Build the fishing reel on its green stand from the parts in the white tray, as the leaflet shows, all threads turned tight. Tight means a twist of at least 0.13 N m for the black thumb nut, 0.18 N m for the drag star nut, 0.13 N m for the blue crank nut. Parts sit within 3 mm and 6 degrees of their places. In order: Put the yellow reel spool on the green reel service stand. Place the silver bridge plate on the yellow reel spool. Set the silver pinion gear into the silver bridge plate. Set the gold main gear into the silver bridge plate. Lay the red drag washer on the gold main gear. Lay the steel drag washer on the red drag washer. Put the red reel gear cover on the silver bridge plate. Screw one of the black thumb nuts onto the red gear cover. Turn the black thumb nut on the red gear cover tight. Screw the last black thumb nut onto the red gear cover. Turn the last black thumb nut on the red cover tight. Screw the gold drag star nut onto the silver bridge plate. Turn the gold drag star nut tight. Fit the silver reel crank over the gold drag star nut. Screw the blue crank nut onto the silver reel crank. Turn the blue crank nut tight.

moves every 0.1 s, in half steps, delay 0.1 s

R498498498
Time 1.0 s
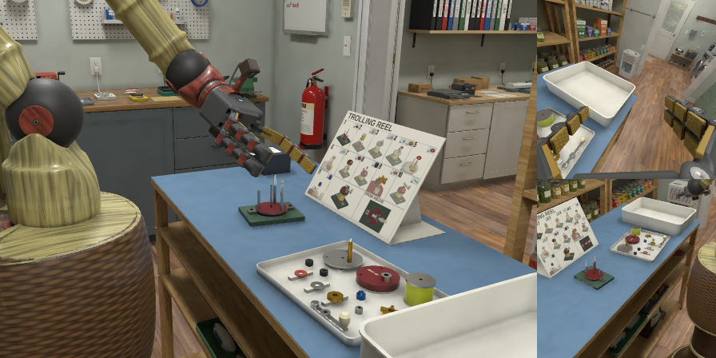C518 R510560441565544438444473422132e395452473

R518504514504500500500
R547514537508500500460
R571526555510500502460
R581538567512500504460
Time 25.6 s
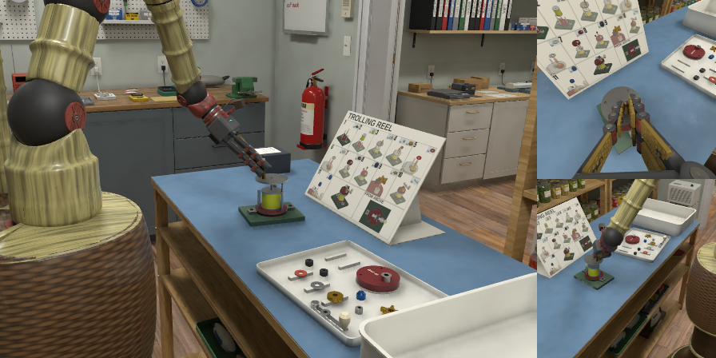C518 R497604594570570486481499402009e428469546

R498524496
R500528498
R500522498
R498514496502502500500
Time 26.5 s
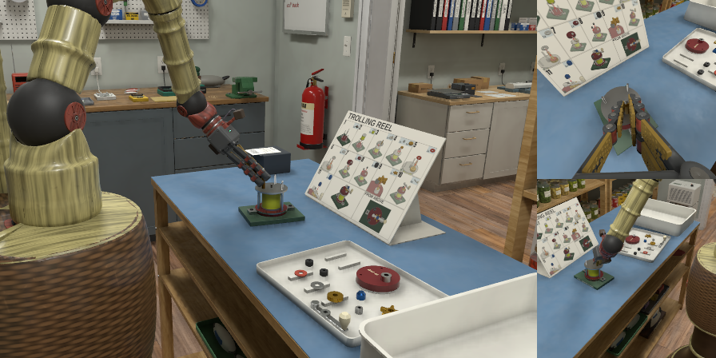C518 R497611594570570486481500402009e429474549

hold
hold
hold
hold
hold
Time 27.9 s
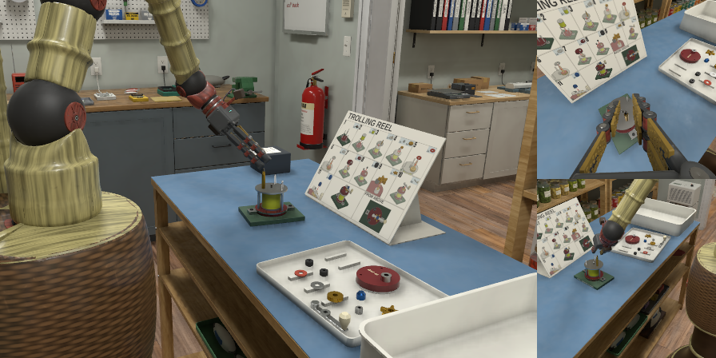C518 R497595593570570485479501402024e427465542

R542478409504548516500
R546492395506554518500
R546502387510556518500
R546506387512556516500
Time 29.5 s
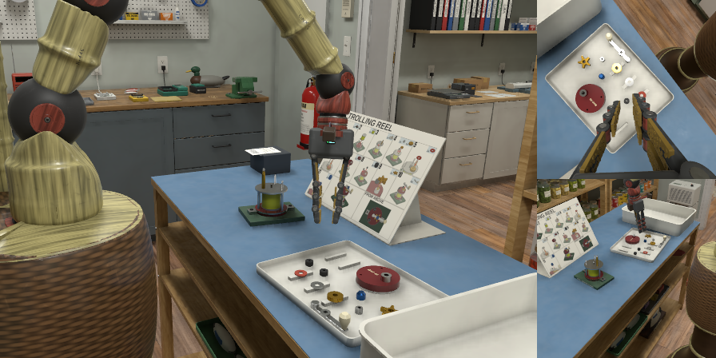C518 R533605503495597477402500520024e467460498

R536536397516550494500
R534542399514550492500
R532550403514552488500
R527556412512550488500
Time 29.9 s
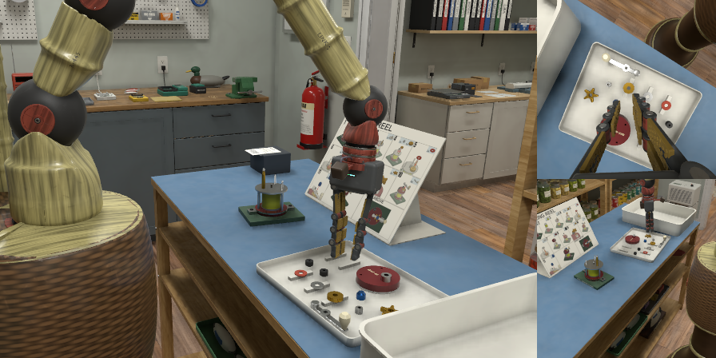C518 R541614481493599491417499556024e476465483

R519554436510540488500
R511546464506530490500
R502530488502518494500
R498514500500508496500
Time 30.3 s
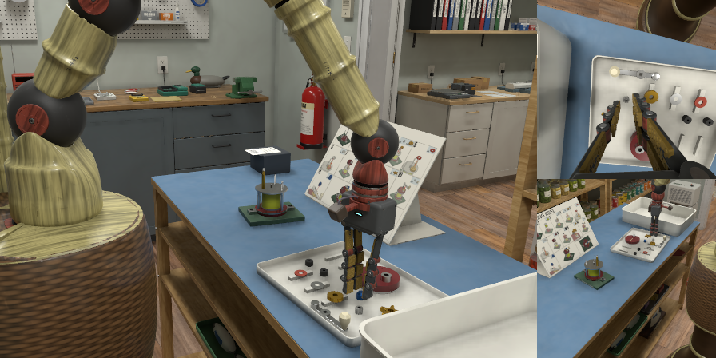C518 R546626469498600500436499577024e483472472

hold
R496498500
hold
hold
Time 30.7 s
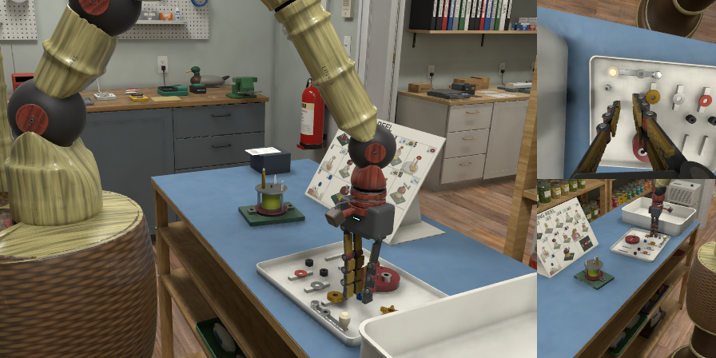C518 R545627469499600500437500578024e483473471

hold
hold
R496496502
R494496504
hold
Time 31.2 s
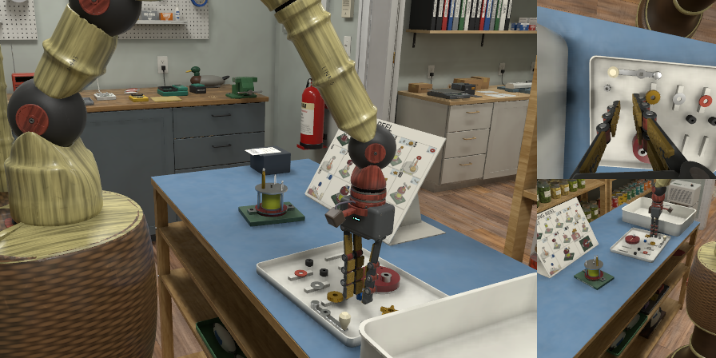C518 R545627469499600500437500578024e483473471

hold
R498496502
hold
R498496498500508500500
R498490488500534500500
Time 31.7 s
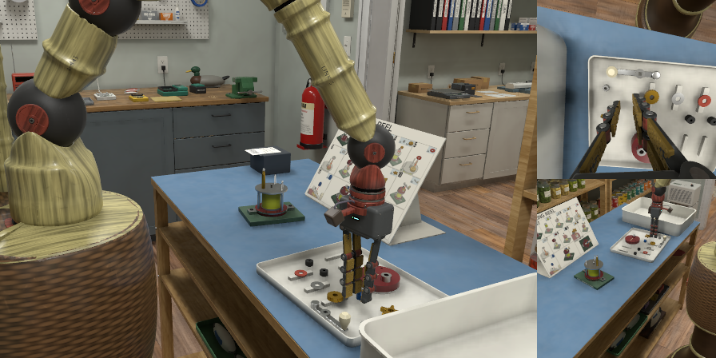C518 R545627469499600500438500578024e483473472

R498484478500562500500
R499486468500580498500
R501492464500588500500
R501498462500592500500
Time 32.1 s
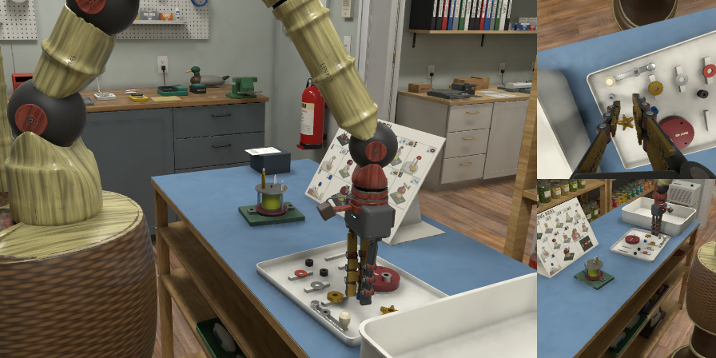C518 R545625464500600500481500598024e482472469

R503500464500588500500
R498504472500570500500
R498504482498550500500
R498502492498530500500
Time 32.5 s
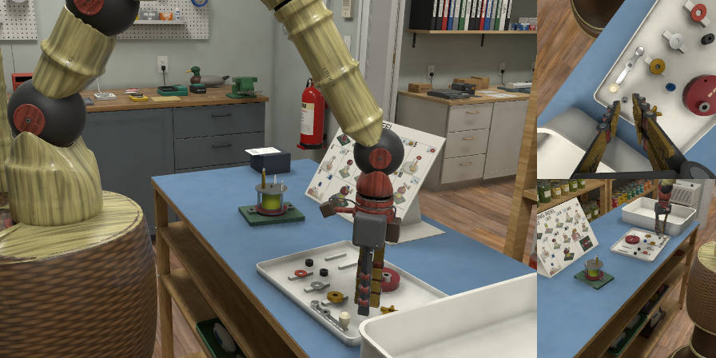C518 R546627457499600501539500592024e483473465

R498500498500514500500
hold
hold
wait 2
R498500500
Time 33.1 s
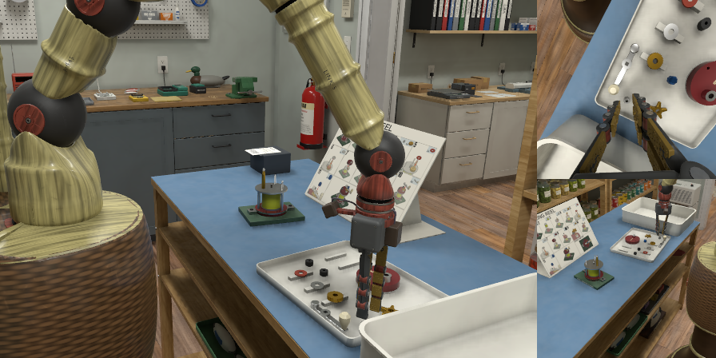C518 R546627456499600500548500588024e483474464

R498512500
R496526500
R496528502
R498522502
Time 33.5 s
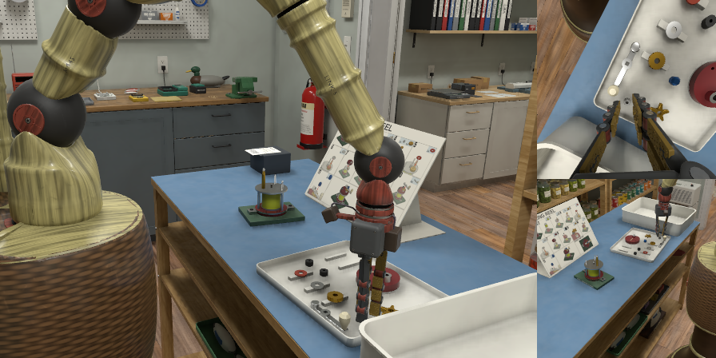C518 R546631456499600500548500588024e485476464

R498512500
R496506500
hold
hold
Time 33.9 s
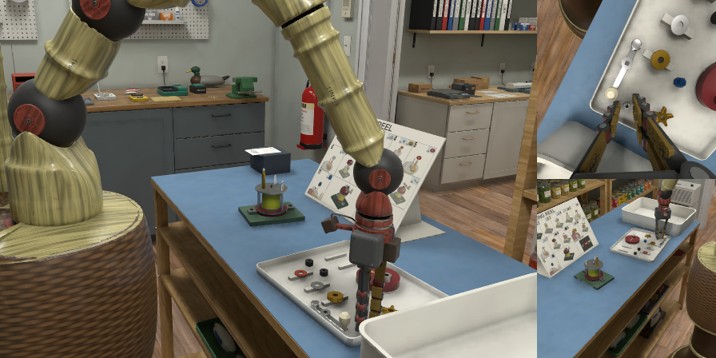C518 R546635456499600500548500588024e487479464

R498496500500500500484
hold
hold
hold
hold
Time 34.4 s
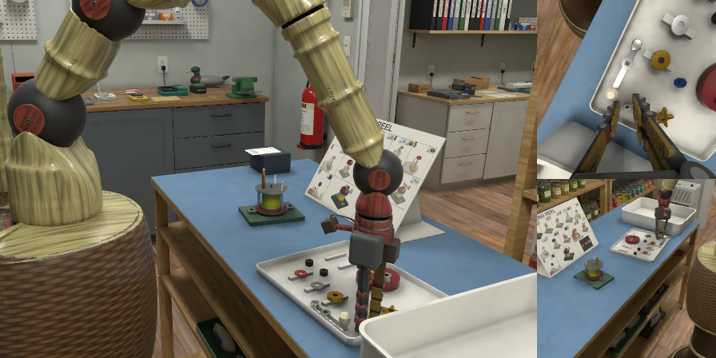C518 R546635456499600500548500588024e487479464

hold
hold
hold
hold
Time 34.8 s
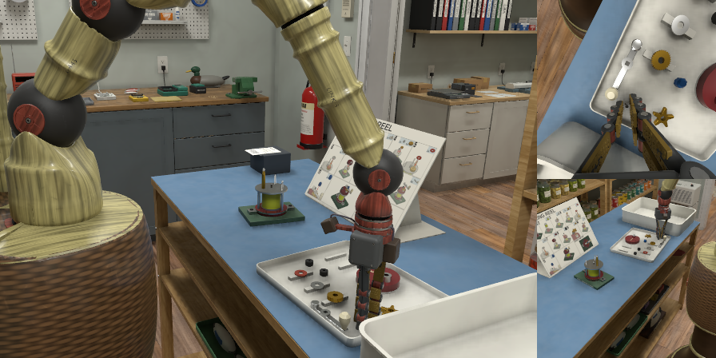C518 R546635456499600500548500588012e487479464

hold
R498472500
R498446504
R494422514500496500500
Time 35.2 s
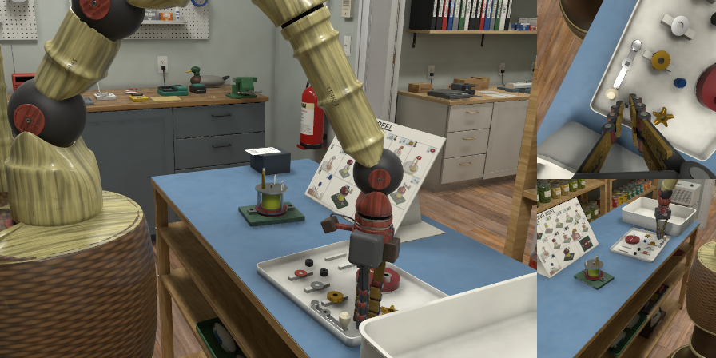C518 R546633456499600500548500588012e486478464

R486414528500492500500
R483412554500490500500
R475418578500490502500
R468430593500488502500
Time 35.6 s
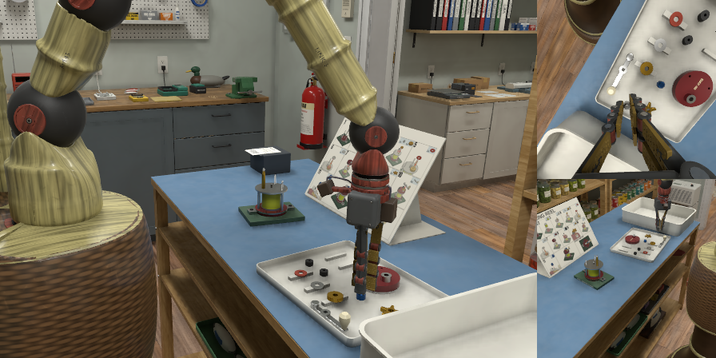C518 R544616462500600500543500590012e476466468

R466442601500488502500
R464452607502488502500
R466458609502488500500
R464464609502488500500
